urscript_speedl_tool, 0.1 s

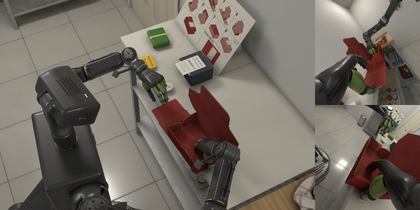R 150 1378 777, 0 100 1, -44 0 90, 70, tips 15 4 124, 24 91 125, 6 86 124, -10 41 65, -22 40 58. L -23 1336 1036, 38 82 -43, -54 58 61, 65, tips 15 -7 125, 23 -87 125, 6 -86 125, -10 -40 66, -22 -39 60. Base. Camera 2244, -2 80 60, 100 2 0

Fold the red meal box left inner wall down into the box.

speedl(in_tool([0.000, 0.000, 0.000, 0.00, 0.00, 0.00]), a=5) # right
rq_move(73) # right
set_thumb([0.000, 0.000, 0.000]) # right
set_index([0.000, 0.000, 0.000]) # right
set_middle([0.000, 0.000, 0.000]) # right
set_ring([0.000, 0.000, 0.000]) # right
set_little([0.000, 0.000, 0.000]) # right
speedl(in_tool([0.003, 0.060, 0.108, 0.04, 0.02, 0.02]), a=5) # left
rq_move(82) # left
set_thumb([0.000, 0.000, 0.000]) # left
set_index([0.000, 0.000, 0.000]) # left
set_middle([0.000, 0.000, 0.000]) # left
set_ring([0.000, 0.000, 0.000]) # left
set_little([0.000, 0.000, 0.000]) # left
set_base([0.000, 0.000, 0.00])
